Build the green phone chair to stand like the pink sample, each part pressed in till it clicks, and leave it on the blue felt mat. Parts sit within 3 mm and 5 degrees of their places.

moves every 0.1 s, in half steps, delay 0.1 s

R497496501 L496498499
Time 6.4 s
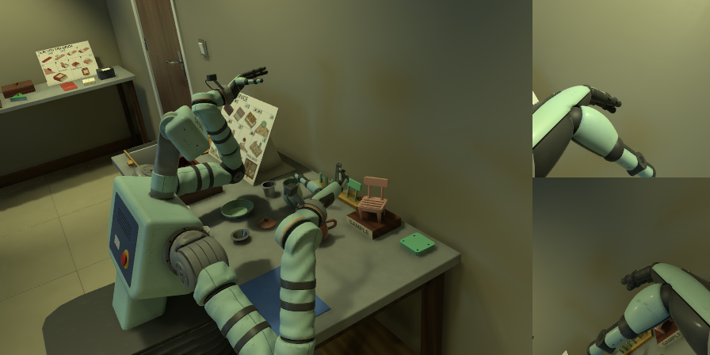C526 R512618482480483596598504521080t513490603i518589604m503590605e481691407 L483590604598484489490507401081t513510603i518411604m503411605e445669608

R496488499e496490495 L494488498e510502478
R492472497501500498500e486470486 L489470498501500498500e522494438
R489456495e476448479 L489454495e522480413
R491446496501500498500e476436479 L489444495e514466406
R493442500e482430481 L491442499e508456409
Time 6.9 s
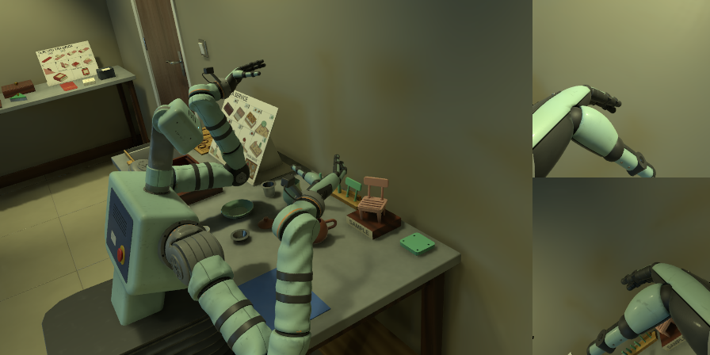C526 R511611482479482596598503521080t513490603i518589604m503590605e478684404 L482582603598484488489508401081t513510603i518411604m503411605e449665595

R498450503e482436483 L498452503e498462427
R501458503e483444486 L502462504e489468440
R501462503e482446488 L504466505e487468443
R501464503e483444486 L502464504e489464437
R502472501497502501500e480450487 L502472504e487468433
